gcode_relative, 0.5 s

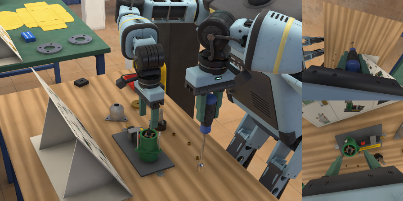R 448 -11 155, 0 0 -100, 0 -100 0, 68. L 437 274 334, 1 -1 -100, 100 -1 1, 29. Base. Camera 925 925 849, -39 -76 -51, -89 45 2

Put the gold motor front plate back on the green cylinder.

T1 G91 G1 X-42.8 Y-122.3 Z-19.9 A0.1 B-0.1 C0.0 S70.7
T2 G91 G1 X0.0 Y0.0 Z0.0 A0.0 B0.0 C0.0 S0.0
